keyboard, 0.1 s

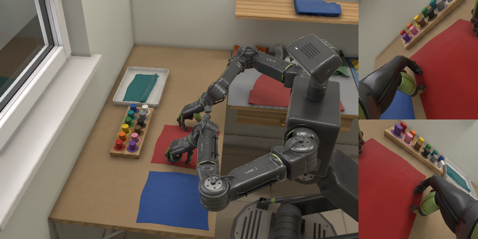R 36 1126 1366, -2 100 -4, -98 -1 22, 38, tips 15 17 125, 24 63 126, 6 76 125, -10 40 66, -21 39 59. L -7 1126 1164, -1 100 2, 98 1 -22, 35, tips 15 -19 124, 24 -63 125, 6 -75 125, -10 -40 66, -21 -39 59. Base. Camera 1141, -1 62 78, 100 1 0

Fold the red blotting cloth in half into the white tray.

R> x4 thumb 0 2 -1 index -1 2 -1 L> f1 s1 x2 index 0 2 0
